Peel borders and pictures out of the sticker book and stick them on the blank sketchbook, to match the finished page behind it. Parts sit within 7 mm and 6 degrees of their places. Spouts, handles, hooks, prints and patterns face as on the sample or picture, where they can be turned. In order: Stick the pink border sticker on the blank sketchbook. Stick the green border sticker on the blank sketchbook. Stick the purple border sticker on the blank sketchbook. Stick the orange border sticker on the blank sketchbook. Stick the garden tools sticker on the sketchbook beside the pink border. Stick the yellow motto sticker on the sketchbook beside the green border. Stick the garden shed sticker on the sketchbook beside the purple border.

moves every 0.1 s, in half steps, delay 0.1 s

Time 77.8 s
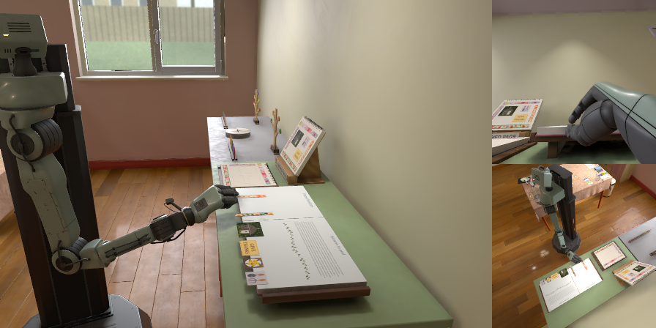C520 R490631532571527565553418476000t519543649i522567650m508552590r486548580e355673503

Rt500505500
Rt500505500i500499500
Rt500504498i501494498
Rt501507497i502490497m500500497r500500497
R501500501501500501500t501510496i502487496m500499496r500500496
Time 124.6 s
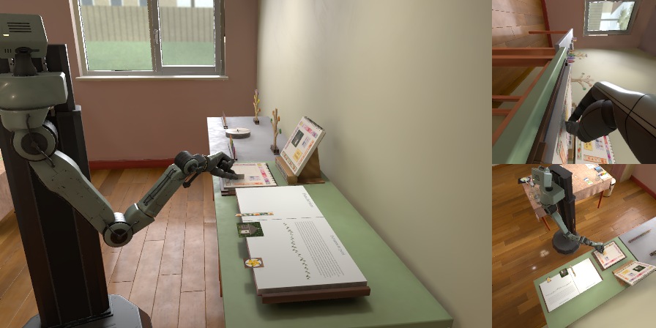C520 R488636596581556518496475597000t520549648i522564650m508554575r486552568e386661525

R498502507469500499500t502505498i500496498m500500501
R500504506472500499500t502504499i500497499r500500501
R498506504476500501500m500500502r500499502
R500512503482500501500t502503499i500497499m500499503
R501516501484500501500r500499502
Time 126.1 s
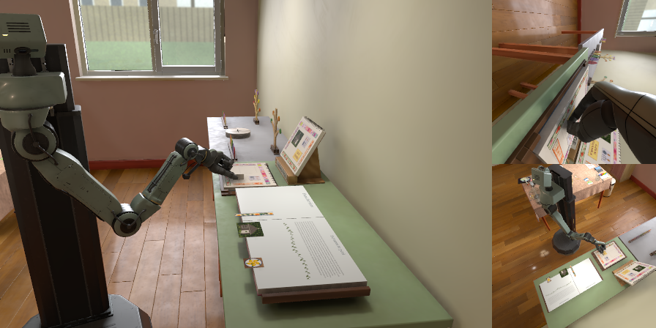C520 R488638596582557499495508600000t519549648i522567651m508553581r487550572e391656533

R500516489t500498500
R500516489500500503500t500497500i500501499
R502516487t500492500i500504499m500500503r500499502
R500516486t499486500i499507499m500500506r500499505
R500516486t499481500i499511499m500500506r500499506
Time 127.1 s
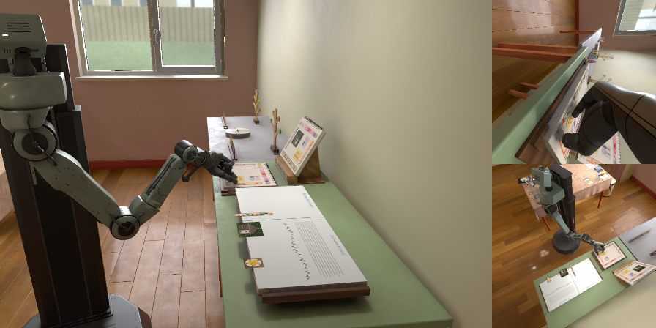C520 R488638592582557500496506600022t519527648i520585649m508552588r487548579e391658531

Ri500500501
Ri500498501
Rt500501500
R500510500i500498501
R500500500i500497501
R502494493494500503500
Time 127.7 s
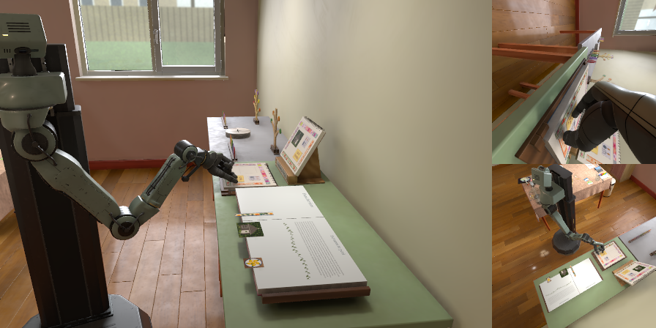C520 R488638592582557500496506600018t520531649i520584650m508552589r487548580e391657531

R505494479487500501500i501497500
R508498471486500500500i501497499
R508502479
R512504492
R527504502499500501500
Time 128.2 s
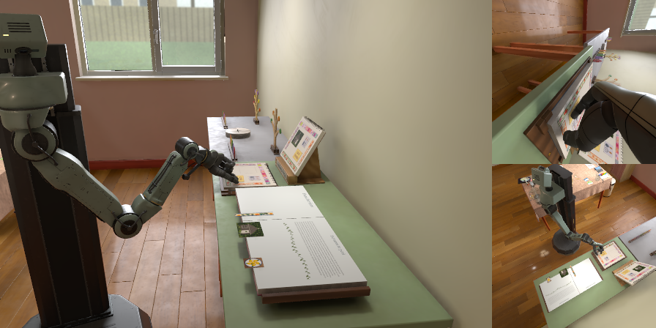C520 R489637587582557496496513599016t520531649i520581650m508552589r487548580e394656531

R535504514
R525504532
R506504547i499502501
R494504555i499504501
R483504549
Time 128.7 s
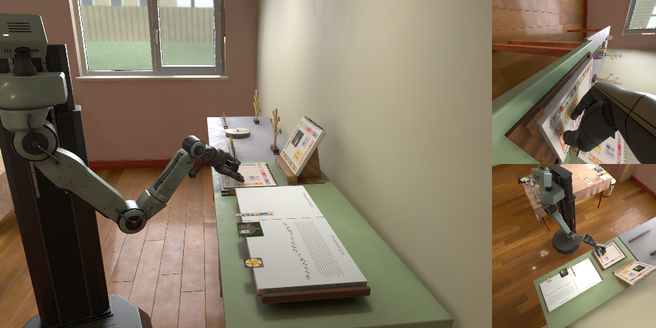C520 R494637594581558495496514599014t520532649i520578650m508552589r487548580e397652536

R468504527i499504500
R466504502
R483504485i499503500
R503504477
R514504471
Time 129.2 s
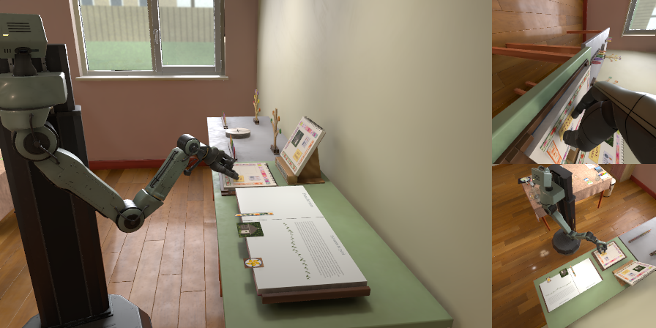C520 R489637597582557495496514599017t520532649i520583650m508552589r487548580e394654536

R514504471i500499500
R509504483i500498500
Ri500497500
Ri500497500
Ri500496500
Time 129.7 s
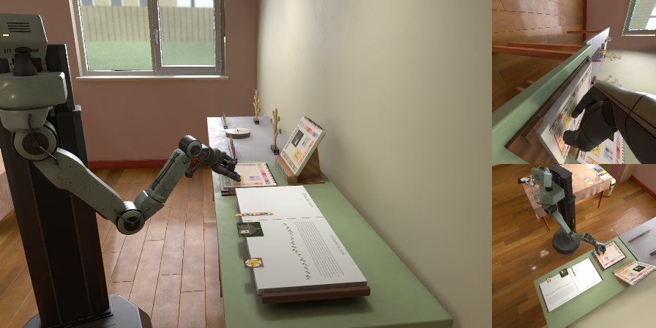C520 R491637593582558496495514599017t520532649i520583650m508552589r487548580e395654534

R502492487503500500500
R498460460510502502500
R496432438518504505500
R495428422522506506500i500501500
R497444418525506506500
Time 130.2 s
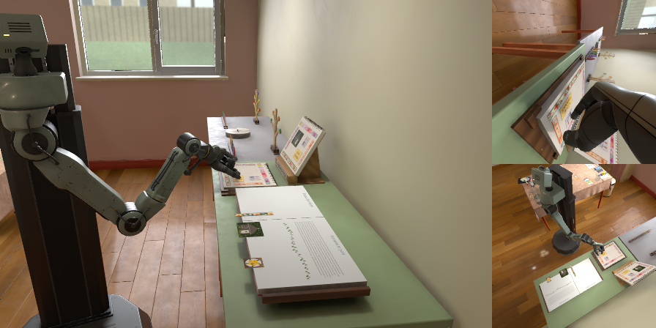C520 R491627583580560500497504600015t520532649i520580650m508552589r487548580e399653528

R495468419527506508500
R494486421528506506500
R492494419528506506500
R492496419529508508500
R491496421529508508500
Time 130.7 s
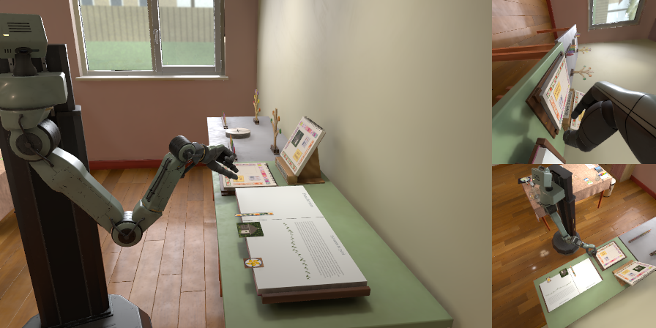C520 R489621561576564512503478598016t520532649i520581650m508552589r487548580e397658513

R490496419531508507500
R488496418531508507500
R488498418531506507500
R490498419532506508500
R491498418532508508500
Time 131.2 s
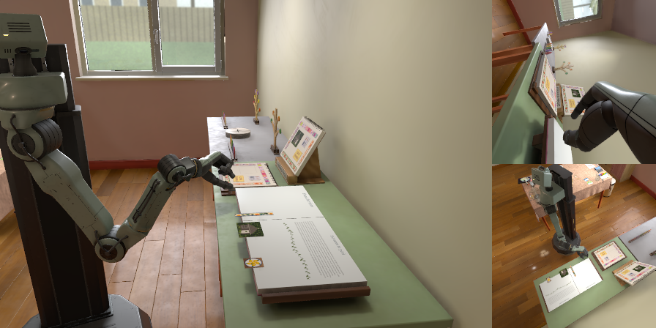C520 R486620540573563526512451586016t520532649i520581650m508552589r487548580e389663499

R491500418532508508500
R491500421532508508500
R492500422529508508500
R494500421529508508500
R497500421532508508500
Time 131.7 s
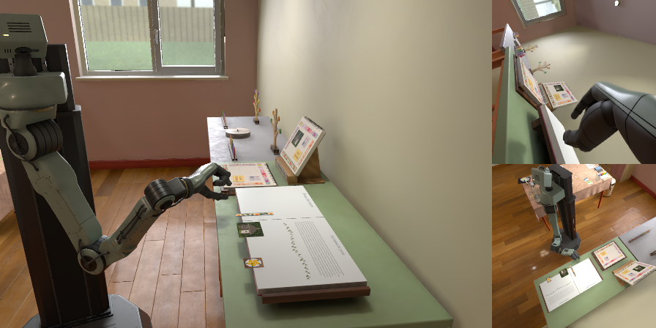C520 R483619518570559540522429566016t520532649i520581650m508552589r487548580e381666490

R497500421532508508500
R499502424531506507500
R501502425528506506500
R504502425528508506500
R506500428528508506500
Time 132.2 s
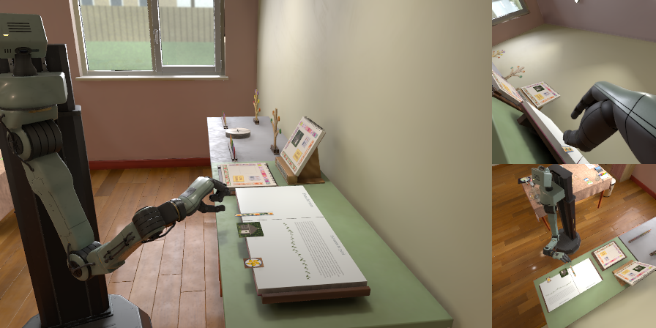C520 R483619499569551551530415544016t520532649i520581650m508552589r487548580e377666485

R510502430528506506500
R515508428527506508500
R518524428525508506500
R520538428524508505500
R520550434521506505500
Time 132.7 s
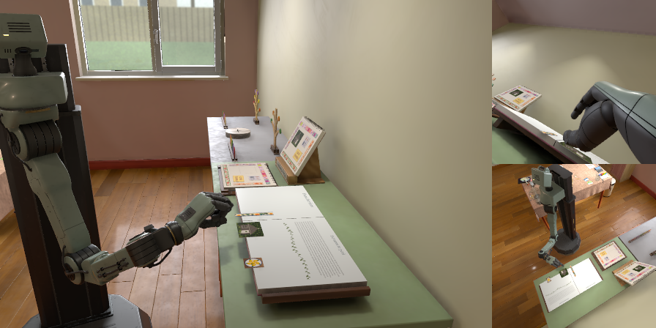C520 R486621479570541559538409518016t520532649i520581650m508552589r487548580e376665480

R517544451515504505500
R509524475508502503500
hold
hold
hold
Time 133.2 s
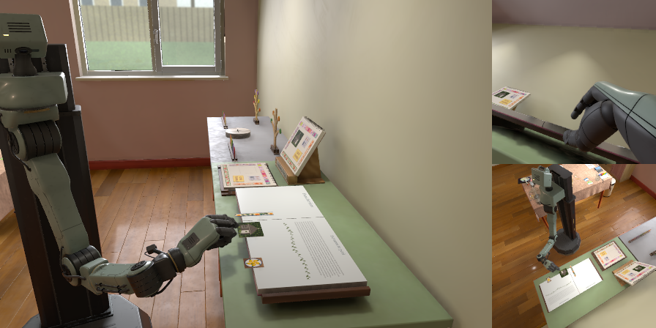C520 R490629468570536562541409505016t520532649i520581650m508552589r487548580e376665477

hold
R510502502t500503500i501495500
R518504502t500506500i501493500
R523504503
R524506505t500505500i501493500
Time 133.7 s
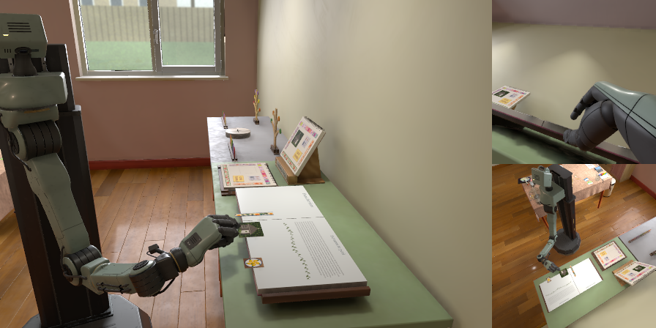C520 R493630469570536562542409506009t520535649i521576651m508552589r487548580e378664477

R523506503t500505500i501494500
R520504503t500505500i501494500
Rt499505500i500493500
R503500500t499505500i500494500
Rt500505500i500494500
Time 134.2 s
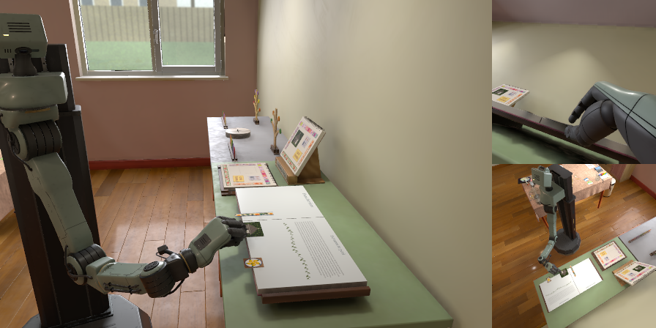C520 R497631470570536562542409506000t519543649i522567651m508552589r487548580e380663476

Rt500505500
Rt500506500
Rt501504499i501495499
Rt501506497i502490497m500500497r500500497
Rt501509496i502486496m500500496r500500496
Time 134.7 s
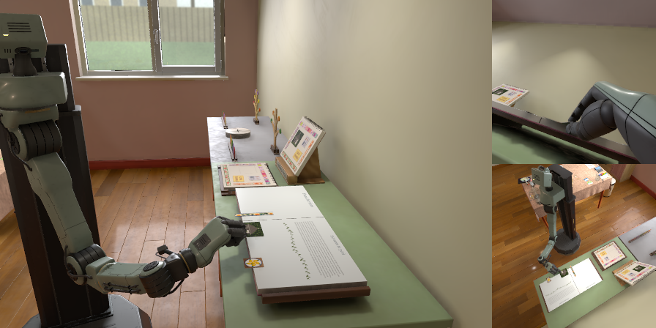C520 R497631470570536562542409506000t519547649i522564651m508552589r487548580e380663476

Ri502488496
Rm500500496r500500496
R500500500i502490496m500500496
R500498500490498498500m500500496r500500497
R500496503480496497500m500500496r500501497
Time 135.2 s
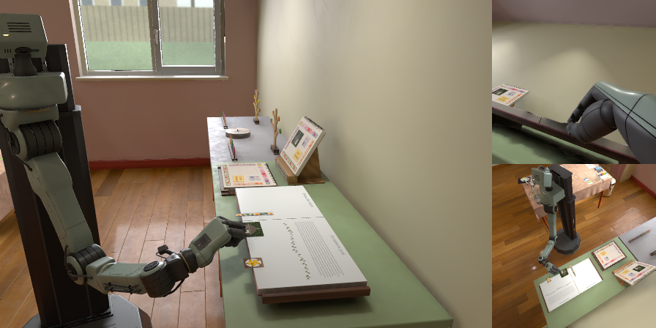C520 R497631470570536562541409506000t519547649i523562650m508552582r487548573e381662476

R500494503476494495500m500500496r500501497
R500492503473492495500r500501497
R498492504469492496500m500501497r500501497
R498492507468492495500
R498492507468490492500
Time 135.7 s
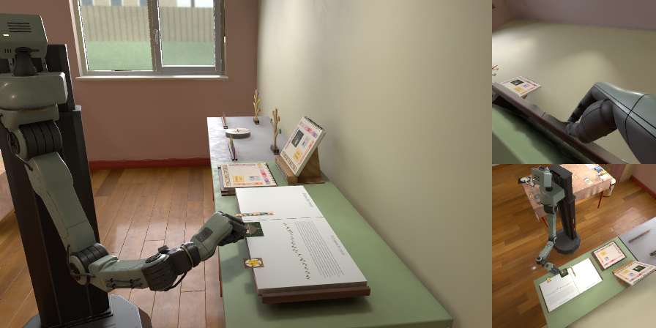C520 R498630470569548555536412532000t520547649i523563650m508553577r487550569e386659472

R498492507468490492500m500501499r500502499
R498492507468490492500
R498492507469490491500
R497494508471490489500
R497494508474488487500
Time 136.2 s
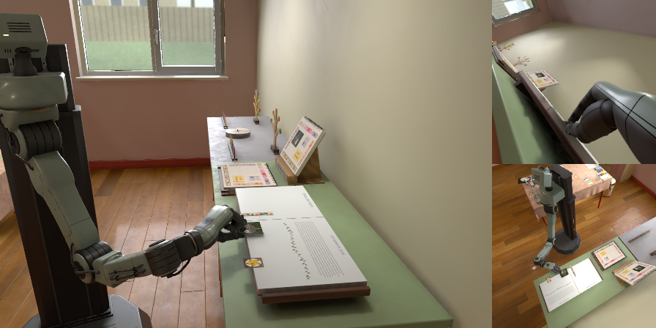C520 R498629471569556546526422557000t520546649i523563650m508554576r487552567e390655469

R498494507476486484500
R497496506475484482500
R498496507476484481500
R498496507476484481500
R498496507476484481500
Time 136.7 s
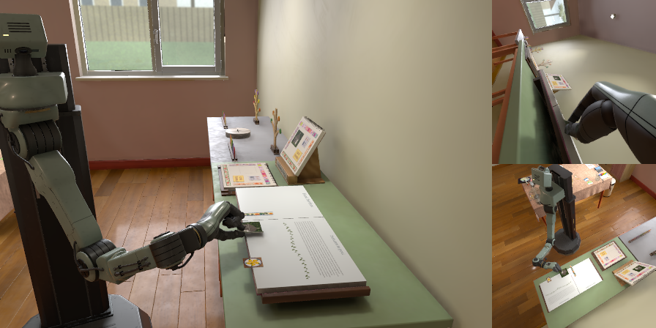C520 R497628472572556541507435576000t522545649i523562650m508554576r487552567e394652467

R498494507475484479500
R498498507475488482500
R498498507474494487500t496511496
R498494510469496491500
R500492511468498495500
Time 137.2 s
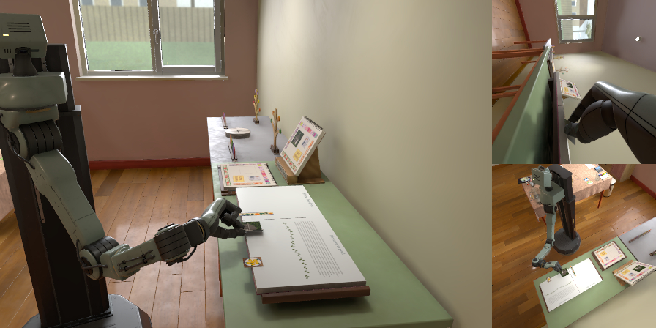C520 R497628473577553535488458590000t522545649i523562650m508554576r487552567e398649466

R498488510472500496500
R498484510475500496500
R498482510480498497500
R498484507484500498500
R500494503492500500500
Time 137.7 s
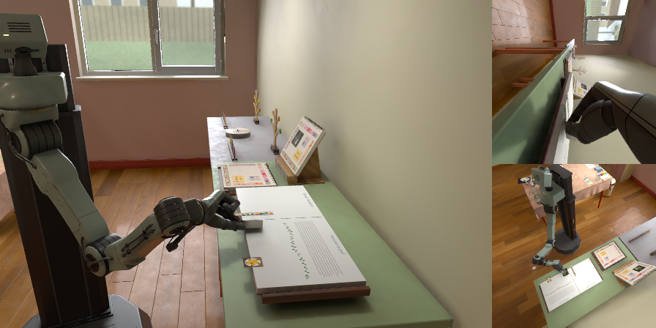C520 R497625475579556523486479597000t520547648i523562650m508554576r487552567e401648467

hold
hold
R500480514
R501460530501500501500
R500450538503500500500
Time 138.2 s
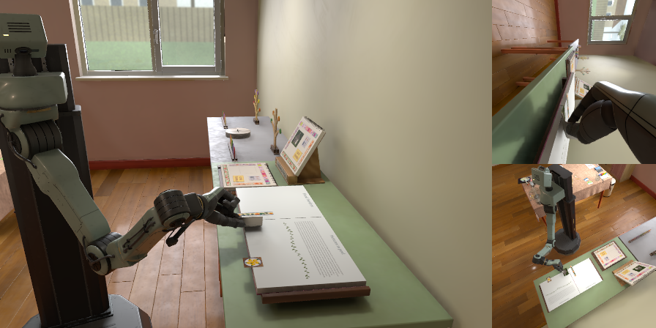C520 R497621477579557521486483598000t519547648i523562650m508554576r487552567e404646468

R499448542503500500500
R499456548504500502500
R500468555506500500500
R500484561506500500500
R500496566506500500500t501509497
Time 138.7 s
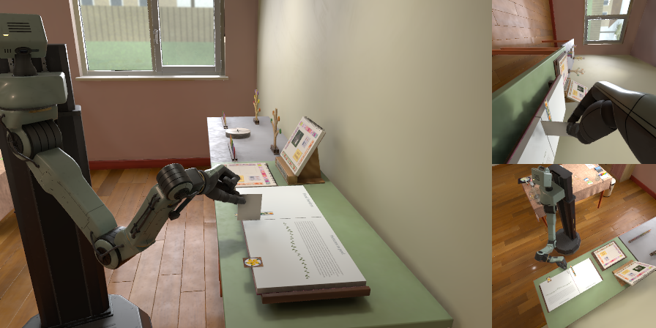C520 R496610491579557523487479597000t519547648i523562650m508554576r487552567e408645473

R499500572506502500500
R499502578507502499500
R499502583507500499500
R498502588508500500500
R497502593508500500500
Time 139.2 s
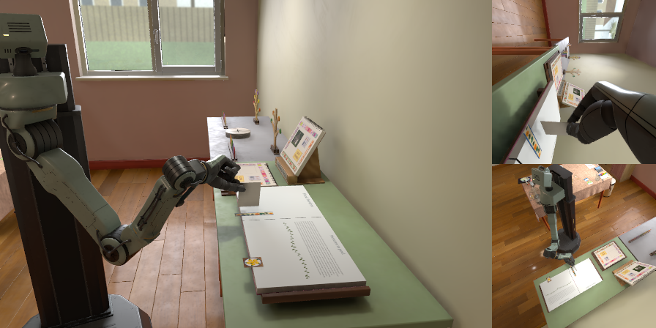C520 R496610512579556525488474596000t519547648i523562650m508554576r487552567e406650485

R499502598508500500500
R499502600508500500500
R498502603508500500500
R497502605508502500500
R498502606508502500500
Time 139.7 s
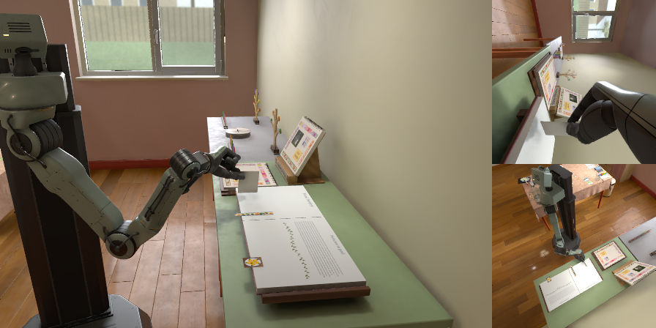C520 R496611537579555529489467594000t519547648i523562650m508554576r487552567e404653497

R498502606508500500500
R498504606508500500500
R498504606508500500500
R498504606509500497500
R498504603509502497500
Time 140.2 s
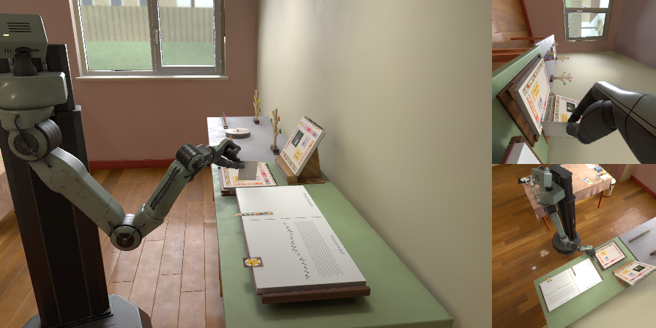C520 R495612570579553532490459591000t519547648i523562650m508554576r487552567e401655514

R499504600508502500500t502509497i501491497
R499504598508500500500
R500504596508500500500
R499504592507500499500
R499504586507500499500
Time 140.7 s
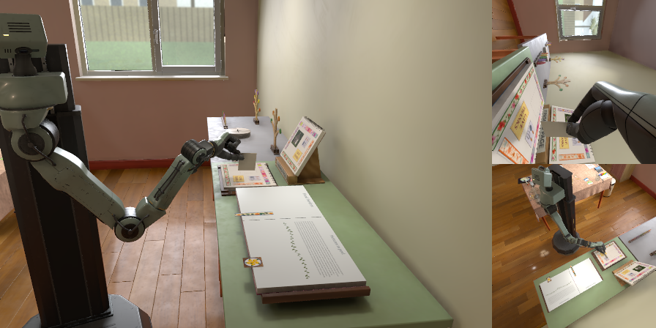C520 R494613597579551535492453588000t519547648i522561650m508554576r487552567e398654527

R501506579507500499500
R501506574507500499500
R501508571506502500500
R499510569506502500500
R498516565506500500500
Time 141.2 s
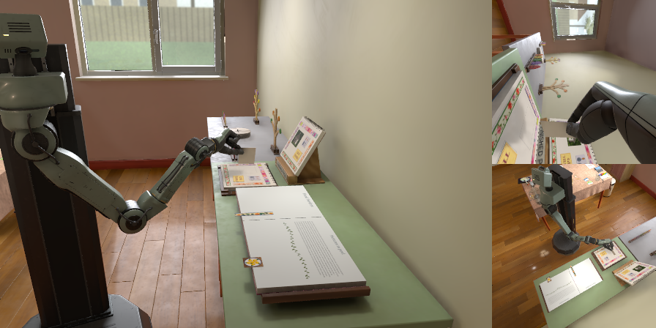C520 R494614617579549537492448585000t519547648i522561650m508554576r487552567e397653534

R500520558506500500500
R502522545
R501522530503500500500
R500522511
R500524497499500499500
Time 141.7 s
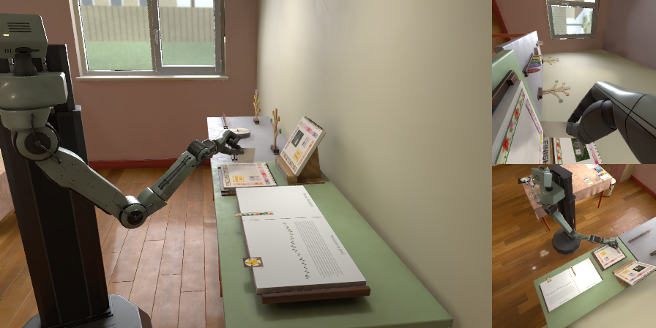C520 R494620631579548538493445583000t519547648i522561650m508554576r487552567e395652540

R500524492496500498500
R502524490494500500500
R502522487492500500500
R502520484486500500500
R503516483486500500500
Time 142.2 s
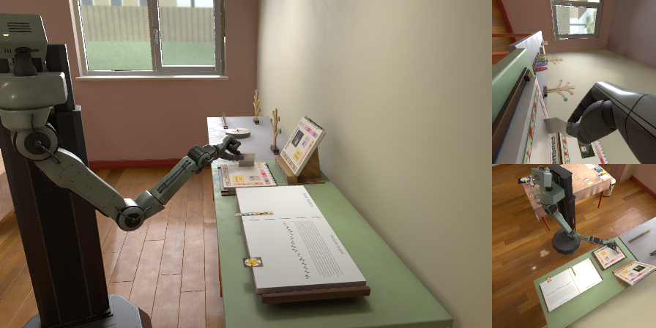C520 R494626629579549536493449586000t519547648i522561650m508554576r487552567e393653538

R502512484489500500500
R500508492492500500500
R500502497
Rt502510497
Rt502509498i501492498
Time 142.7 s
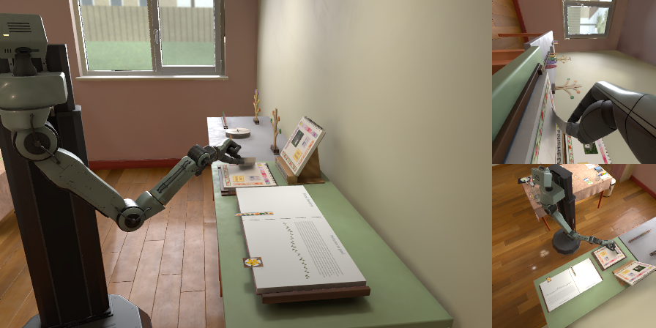C520 R495629626580552532492457590000t520546648i522562650m508554576r487552567e394653538

R500500500
R500508497493500501500
R499516493486502500500
R499520490482502498500
R500522489480502499500t502509497i501491497
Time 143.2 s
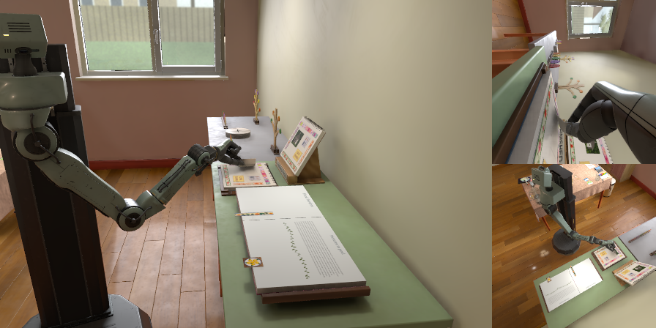C520 R495632625580554527493463593000t520547649i522562650m508554576r487552567e394653538

R500520489480502499500
R500518492483502500500
R500510494t502510497
hold
hold
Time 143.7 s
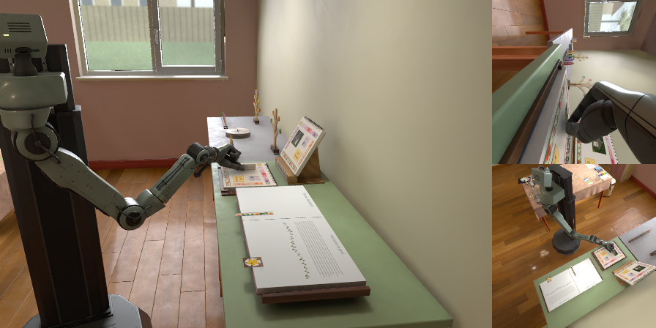C520 R495636622581556519494476597000t520546649i522561650m508554576r487552567e394653539

hold
R498500504487500498500t502508497
R498502507475502499500t501507498i501493498
R497504508470502501500t501506498i501495498
R497504508472502499500t501505499m500500501r500499501
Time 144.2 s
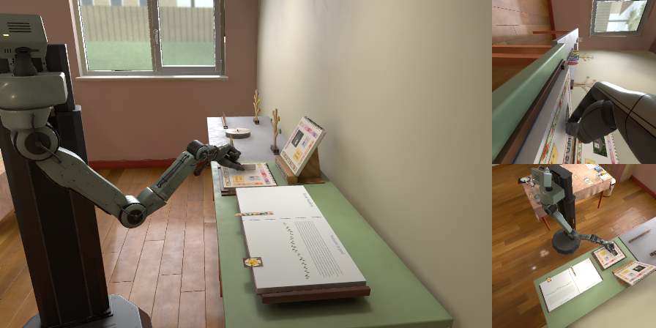C520 R495637623581557512494488599000t520546649i523561650m508554576r487552567e396650543

R498508504475500499500i500497499m500499502r500499502
R497510503480500499500m500499503
R499514501484500501500i500499500r500499502
R499516501489500503500t503505498m500500502r500499502
R500518500m500500502r500499502
